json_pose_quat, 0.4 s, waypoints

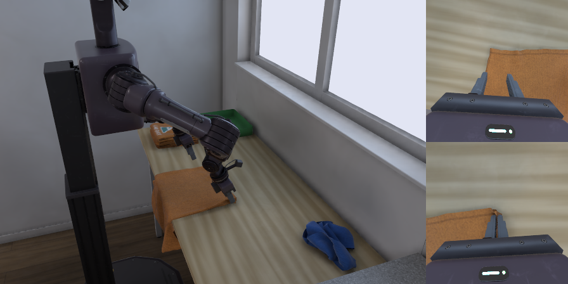R 435 -162 17, 37 1 -93, 1 -100 0, 3. L 360 112 99, 31 1 -95, 1 -100 0, 43. Base. Camera -65 -1270 892, 32 83 -45, 93 -36 -1
{"right": {"position": [0.435, -0.162, 0.017], "rotation": [0.001, -0.982, -0.007, -0.190], "gripper": 0.003}, "left": {"position": [0.360, 0.112, 0.099], "rotation": [0.002, -0.988, -0.005, -0.155], "gripper": 0.043}, "base": [0.000, 0.000, 0.000]}

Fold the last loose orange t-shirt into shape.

{"right": {"position": [0.434, -0.162, 0.014], "rotation": [0.002, -0.982, -0.007, -0.188], "gripper": 0.002}, "left": {"position": [0.427, 0.138, 0.080], "rotation": [0.003, -0.982, -0.005, -0.187], "gripper": 0.036}}
